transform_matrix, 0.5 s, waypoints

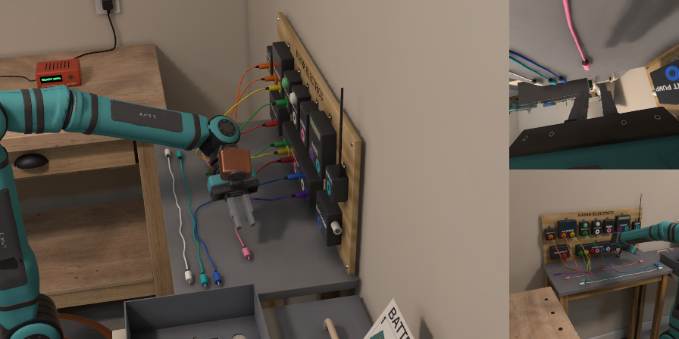R 599 34 73, 29 -77 -56, 94 35 1, 22. Camera 698 -1391 1088, -4 85 -52, 100 3 -3
matrix: -0.188 0.938 0.292 0.599 0.532 0.347 -0.772 0.034 -0.825 0.010 -0.565 0.073; gripper: 0.022

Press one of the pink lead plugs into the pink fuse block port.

matrix: -0.161 0.959 0.233 0.596 0.543 0.283 -0.791 0.024 -0.824 -0.001 -0.566 0.039
